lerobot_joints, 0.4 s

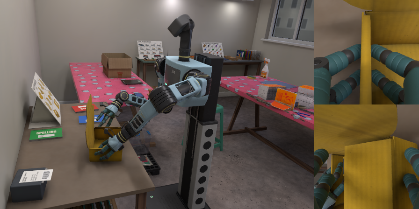R joints -9 -4 -5 120 28 -64 119, 493 -88 110, 66 51 -55, -15 -62 -77, 91, tips 18 -53 132, 19 54 133, -19 58 132, -19 -52 132. L joints 91 31 -137 106 6 -49 -154, 538 121 39, 74 -16 -66, -24 -97 -3, 3, tips 19 10 130, 19 -9 130, -19 -8 130, -19 11 130. Torso joints 693. Base. Camera 704 1252 729, -36 -87 -34, -93 36 6
{"right_j1.pos": -9.5, "right_j2.pos": -4.1, "right_j3.pos": -4.7, "right_j4.pos": 120.5, "right_j5.pos": 27.7, "right_j6.pos": -64.0, "right_j7.pos": 119.4, "right_grip.pos": 81, "right_thumb_x.pos": 18.2, "right_thumb_y.pos": -53.4, "right_thumb_z.pos": 132.0, "right_index_x.pos": 18.6, "right_index_y.pos": 53.7, "right_index_z.pos": 132.9, "right_middle_x.pos": -18.6, "right_middle_y.pos": 57.5, "right_middle_z.pos": 131.6, "right_ring_x.pos": -18.6, "right_ring_y.pos": -51.6, "right_ring_z.pos": 132.5, "left_j1.pos": 91.0, "left_j2.pos": 30.7, "left_j3.pos": -137.4, "left_j4.pos": 106.0, "left_j5.pos": 6.0, "left_j6.pos": -49.3, "left_j7.pos": -153.5, "left_grip.pos": 2, "left_thumb_x.pos": 18.6, "left_thumb_y.pos": 9.6, "left_thumb_z.pos": 129.8, "left_index_x.pos": 18.6, "left_index_y.pos": -9.4, "left_index_z.pos": 130.0, "left_middle_x.pos": -18.6, "left_middle_y.pos": -8.1, "left_middle_z.pos": 130.2, "left_ring_x.pos": -18.6, "left_ring_y.pos": 10.6, "left_ring_z.pos": 130.3, "t1.pos": 692.5, "forward.pos": 0.0, "left.pos": 0.0, "turn_left.pos": 0.0}

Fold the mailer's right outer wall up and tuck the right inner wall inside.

{"right_j1.pos": -11.8, "right_j2.pos": -3.4, "right_j3.pos": -1.1, "right_j4.pos": 119.2, "right_j5.pos": 37.8, "right_j6.pos": -59.7, "right_j7.pos": 115.6, "right_grip.pos": 72, "right_thumb_x.pos": 18.2, "right_thumb_y.pos": -49.2, "right_thumb_z.pos": 132.0, "right_index_x.pos": 18.6, "right_index_y.pos": 46.6, "right_index_z.pos": 133.1, "right_middle_x.pos": -18.6, "right_middle_y.pos": 45.8, "right_middle_z.pos": 133.1, "right_ring_x.pos": -18.6, "right_ring_y.pos": -44.5, "right_ring_z.pos": 132.7, "left_j1.pos": 89.0, "left_j2.pos": 30.7, "left_j3.pos": -137.0, "left_j4.pos": 105.4, "left_j5.pos": 2.4, "left_j6.pos": -51.1, "left_j7.pos": -151.8, "left_grip.pos": 0, "left_thumb_x.pos": 18.4, "left_thumb_y.pos": -12.5, "left_thumb_z.pos": 117.7, "left_index_x.pos": 18.6, "left_index_y.pos": 26.6, "left_index_z.pos": 102.0, "left_middle_x.pos": -18.6, "left_middle_y.pos": 27.8, "left_middle_z.pos": 101.3, "left_ring_x.pos": -18.6, "left_ring_y.pos": -25.1, "left_ring_z.pos": 104.5, "t1.pos": 692.1, "forward.pos": 0.0, "left.pos": 0.0, "turn_left.pos": 0.0}
